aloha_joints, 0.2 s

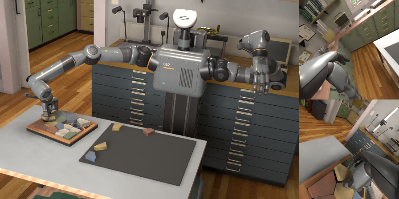R joints 78 75 -111 41 -75 103 -36, 459 -604 66, -2 -1 -100, -98 -17 2, 19, tips 17 21 124, 25 69 125, 6 45 63, -13 42 57. L joints -14 84 64 134 91 -108 48, 371 401 384, 0 0 -100, -96 -29 0, 96, tips 17 13 122, 29 -106 123, 6 -107 125, -18 -107 121. Torso joints 606. Base. Camera 1947 373 990, -87 -25 -42, -30 95 6
[-0.240, 1.458, 1.116, 2.338, 1.591, -1.881, 0.845, 1.00, 0.017, 0.013, 0.122, 0.029, -0.106, 0.123, 0.006, -0.107, 0.125, -0.018, -0.107, 0.121, 1.358, 1.314, -1.932, 0.712, -1.314, 1.805, -0.622, 0.20, 0.017, 0.021, 0.124, 0.025, 0.069, 0.125, 0.006, 0.045, 0.063, -0.013, 0.042, 0.057, 0.606, 0.000, 0.000, 0.000]

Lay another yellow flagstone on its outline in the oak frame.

[-0.240, 1.458, 1.117, 2.338, 1.590, -1.881, 0.845, 1.00, 0.017, 0.013, 0.122, 0.029, -0.106, 0.123, 0.006, -0.107, 0.125, -0.018, -0.107, 0.121, 1.356, 1.311, -1.931, 0.714, -1.314, 1.798, -0.614, 0.04, 0.018, 0.029, 0.123, 0.025, 0.061, 0.124, 0.006, 0.045, 0.063, -0.013, 0.041, 0.058, 0.606, 0.000, 0.000, 0.000]
